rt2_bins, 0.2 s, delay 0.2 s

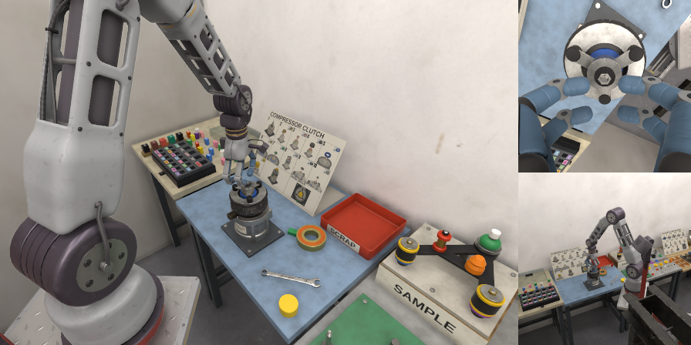R 660 -187 220, 1 1 -100, -96 28 0, 27, tips 18 -22 130, 18 21 131, -18 21 131, -18 -22 131. Base. Camera -16 -313 709, 82 9 -56, 7 -100 -6

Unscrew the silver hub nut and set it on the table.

0 128 128 124 128 128 128 200 128 128 128 128 128 128 128 128 128 128 128 128 128 128 128
